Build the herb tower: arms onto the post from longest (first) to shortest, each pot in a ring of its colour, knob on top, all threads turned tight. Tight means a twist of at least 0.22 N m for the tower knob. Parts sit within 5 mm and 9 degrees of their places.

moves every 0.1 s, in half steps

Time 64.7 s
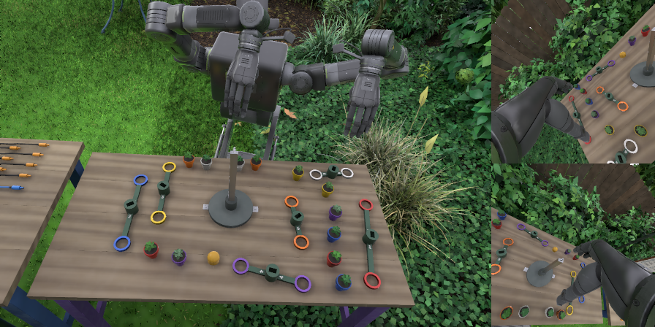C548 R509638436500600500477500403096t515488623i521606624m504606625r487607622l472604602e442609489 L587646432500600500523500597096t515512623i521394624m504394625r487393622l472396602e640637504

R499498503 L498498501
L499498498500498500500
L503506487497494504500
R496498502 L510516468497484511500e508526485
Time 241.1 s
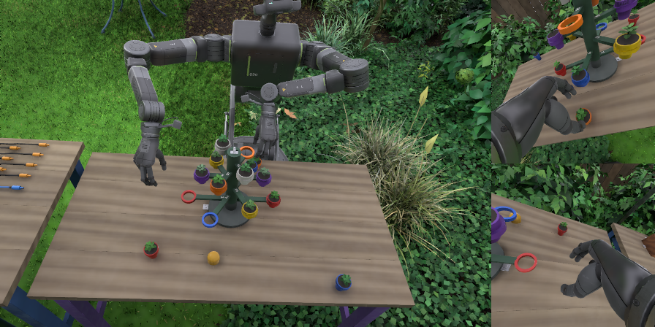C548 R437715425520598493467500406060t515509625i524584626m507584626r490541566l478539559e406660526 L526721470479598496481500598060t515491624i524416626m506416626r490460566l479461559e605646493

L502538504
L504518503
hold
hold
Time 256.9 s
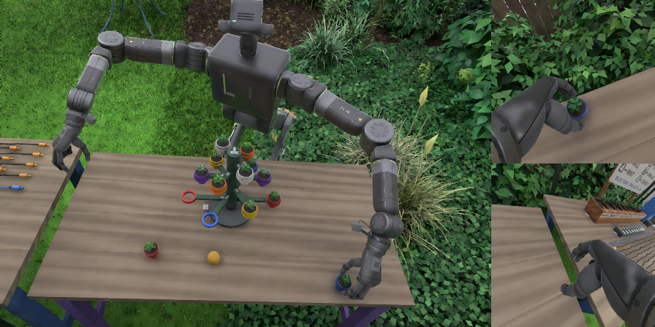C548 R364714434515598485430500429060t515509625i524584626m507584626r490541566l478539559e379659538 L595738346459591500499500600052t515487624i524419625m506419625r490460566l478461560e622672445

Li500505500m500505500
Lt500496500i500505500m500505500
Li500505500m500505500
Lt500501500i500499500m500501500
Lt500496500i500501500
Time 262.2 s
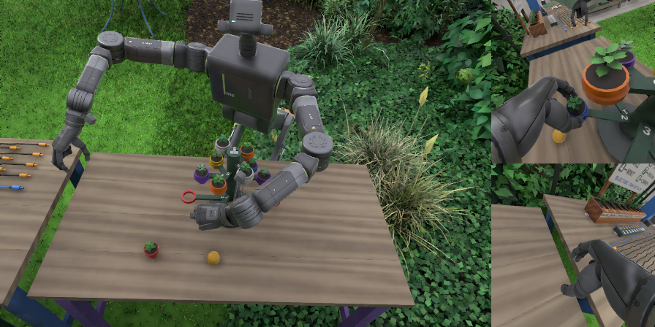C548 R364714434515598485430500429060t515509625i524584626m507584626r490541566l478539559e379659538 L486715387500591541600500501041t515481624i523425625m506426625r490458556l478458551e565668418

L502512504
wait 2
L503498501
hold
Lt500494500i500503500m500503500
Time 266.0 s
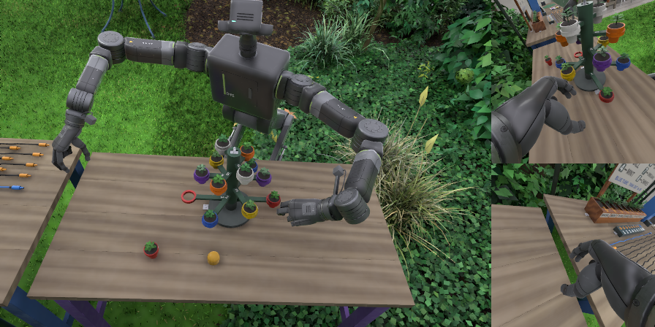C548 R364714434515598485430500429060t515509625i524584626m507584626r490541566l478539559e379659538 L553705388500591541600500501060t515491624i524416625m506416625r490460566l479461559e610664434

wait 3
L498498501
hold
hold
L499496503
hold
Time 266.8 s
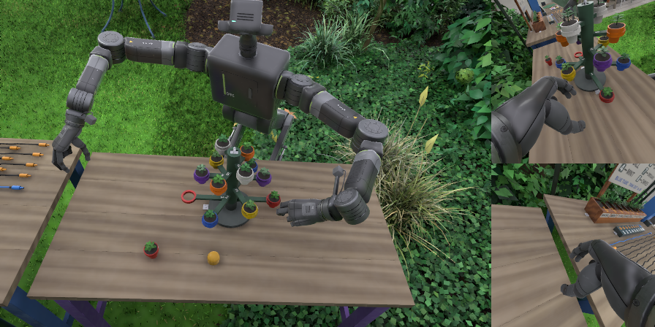C548 R364714434515598485430500429060t515509625i524584626m507584626r490541566l478539559e379659538 L553705388500591541600500501060t515491624i524416625m506416625r490460566l479461559e610664434

hold
B500501504
B501504515
B502508531
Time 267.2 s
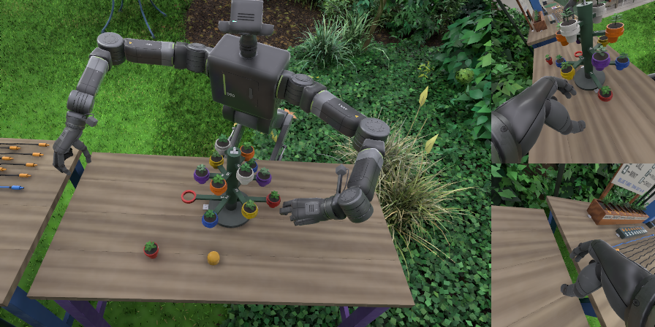C548 R367714430516598485432500427060t515509625i524584626m507584626r490541566l478539559e380659536 L557704389499591541600500503060t515491624i524416625m506416625r490460566l479461559e612664435

B503512547
B504515559
B505517566
B505519572
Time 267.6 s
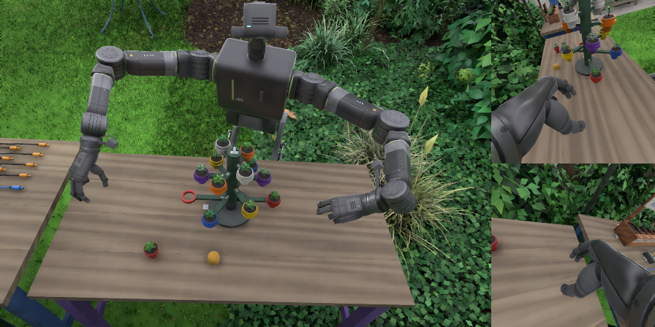C548 R394714401518598488445500416060t515509625i524584626m507584626r490541566l478539559e387659510 L588705393492591540598500521060t515491624i524416625m506416625r490460566l479461559e632664448

B504519573
B504518568
B504515560
B503513549
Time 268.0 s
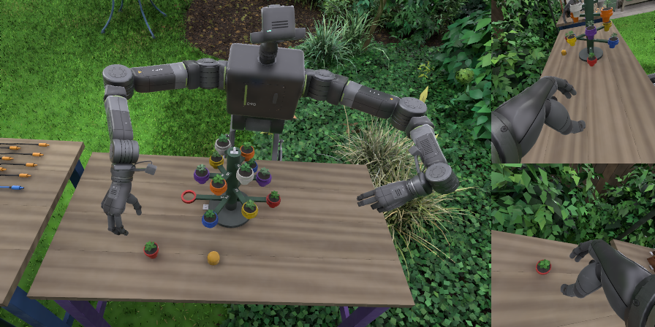C548 R425714377519598492461500408060t515509625i524584626m507584626r490541566l478539559e401659480 L618705404485591538593500538060t515491624i524416625m506416625r490460566l479461559e654664468

L496498502 B502509534
B501505518
hold
hold
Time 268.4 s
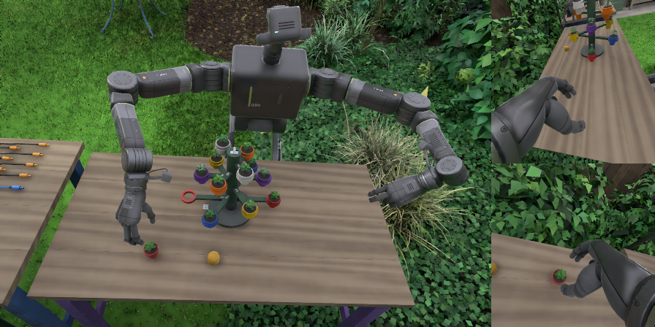C548 R438714370520598493467500406060t515509625i524584626m507584626r490541566l478539559e407659471 L628705409482591537590500544060t515491624i524416625m506416625r490460566l479461559e660664476

hold
hold
hold
hold
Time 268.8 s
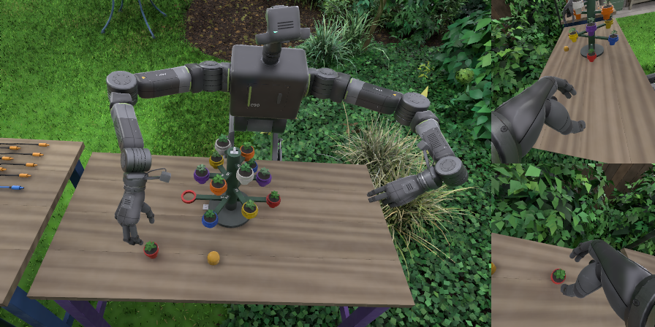C548 R438714370520598493467500406060t515509625i524584626m507584626r490541566l478539559e407659471 L628705409482591537590500543060t515491624i524416625m506416625r490460566l479461559e660664476

hold
hold
R501512497
R505528493
R506544490
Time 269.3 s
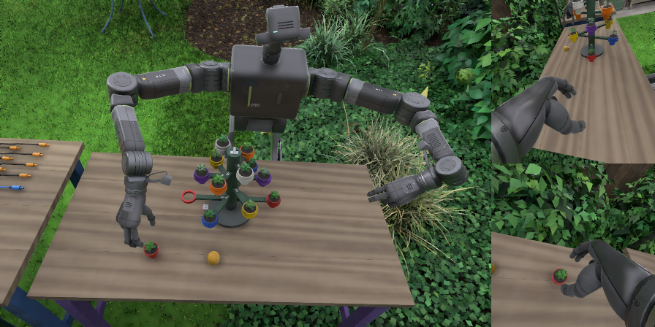C548 R438718369520598493467500406060t515509625i524584626m507584626r490541566l478539559e407660470 L628705409482591537590500543060t515491624i524416625m506416625r490460566l479461559e660664476

R506550490
R504546494
R503536496
R500518500
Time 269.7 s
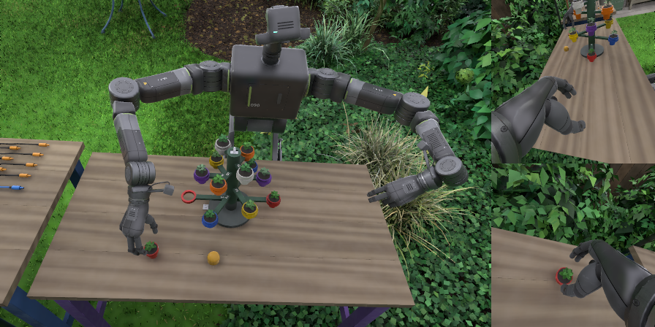C548 R439726368520598493467500406060t515509625i524584626m507584626r490541566l478539559e409663467 L628705409482591537590500543060t515491624i524416625m506416625r490460566l479461559e660664476

hold
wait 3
R498498501
R496498502
hold
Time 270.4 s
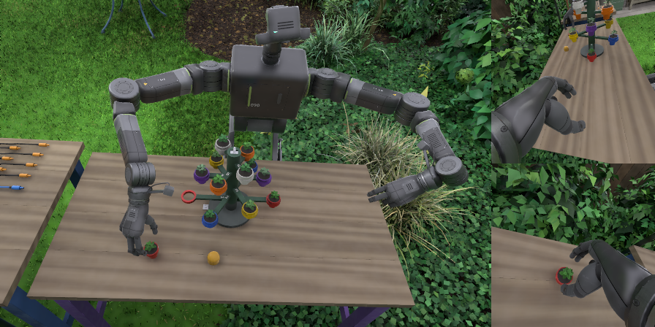C548 R439726368520598493467500406060t515509625i524584626m507584626r490541566l478539559e409663467 L628705409482591537590500543060t515491624i524416625m506416625r490460566l479461559e660664476

hold
hold
R501514502t500502500i499498500m500498500
R501530502i499499500
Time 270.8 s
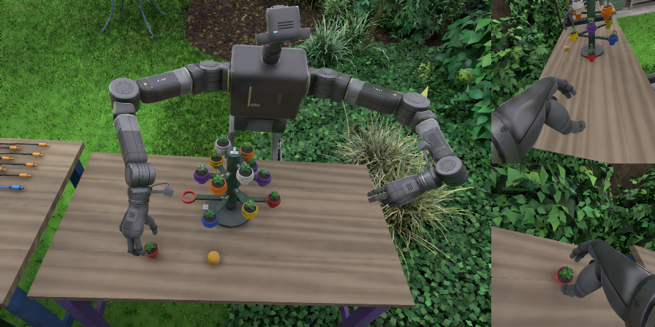C548 R439728368520598493467500406059t515510625i524583626m507583626r490541566l478539559e409663467 L628705409482591537590500543060t515491624i524416625m506416625r490460566l479461559e660664476

R501544502t500507500i499497500m500496499r500500498l500500499
R499544503500498500500t500500499i500500499m500499500r500499500l501500500
R499538503t500504500i500497500m500497500
R499528503t500499500i501500500m500501500r500500501l500500501
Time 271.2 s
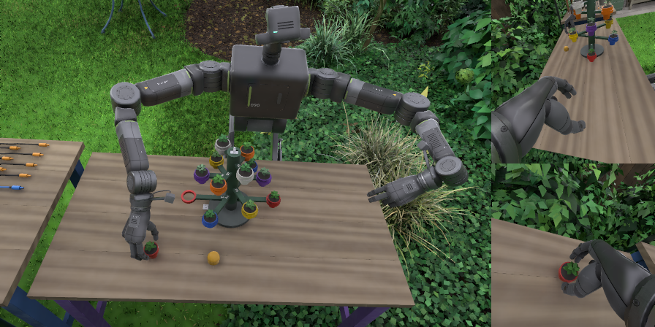C548 R439736368520598493468500405052t515513624i523581625m507580626r490540566l479539559e409666466 L628705409482591537590500543060t515491624i524416625m506416625r490460566l479461559e660664476

R501514502t500499500
hold
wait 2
Rt500505500i500495500m500495500
R499500503
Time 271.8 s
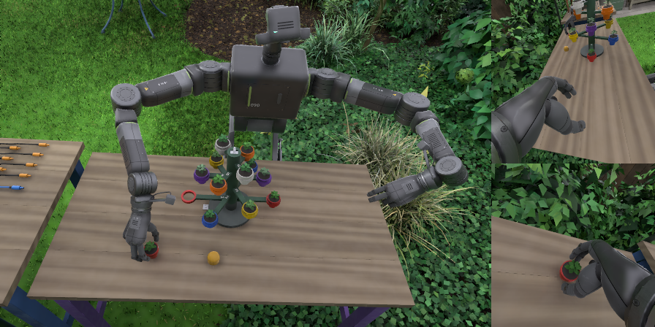C548 R439738368520598493468500405053t515513624i524581625m507581625r490540566l478539560e410667466 L628705409482591537590500543060t515491624i524416625m506416625r490460566l479461559e660664476

Rt500505500i500495500m500495500
Rt500504500i500495500m500495500
Rt500504500i500495500m500495500
Rt500499500i500498500m500495500
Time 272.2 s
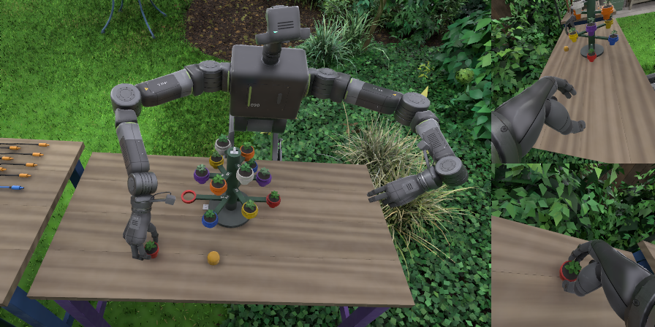C548 R439738368520598493468500405043t515517624i524575625m507575626r490540566l478539560e410667466 L628705409482591537590500543060t515491624i524416625m506416625r490460566l479461559e660664476

Rt500504500i499499500m500499500
R500498500t500509499i499497500m500498499r500500498l501500498
Rt501513498i499495499m500497498r500500497
R500496500m500496498r500500497l501500497
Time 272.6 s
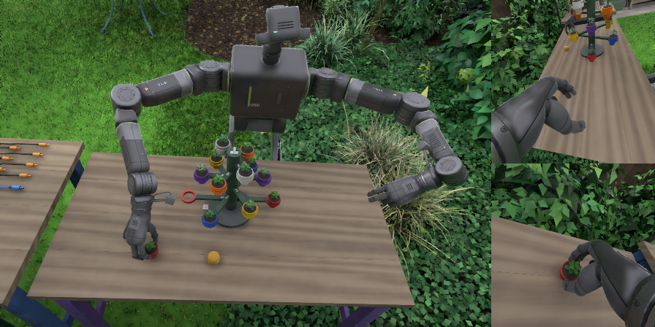C548 R439738368520598493468500405041t515518624i524574626m507574625r490540564l479539558e410667465 L628705409482591537590500543060t515491624i524416625m506416625r490460566l479461559e660664476

R499478503t501512498i499493499m500493499r500500497
R500458504500496500500r500500497l500500498
R505432511500488500500r500500497l500500498e491474514
R511420521500478500500e487468523
